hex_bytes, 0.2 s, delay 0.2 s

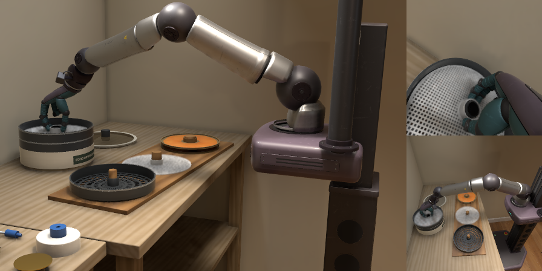R -440 375 1607, 0 100 2, -94 0 34, 31, tips 15 21 124, 24 67 125, 7 67 126, -10 43 56, -22 42 50. Base. Camera 1344, 1 24 97, 100 -2 0

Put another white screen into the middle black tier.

8027F97CF800800800CF17E771783380E87381A80A880827800800800800800800800800800
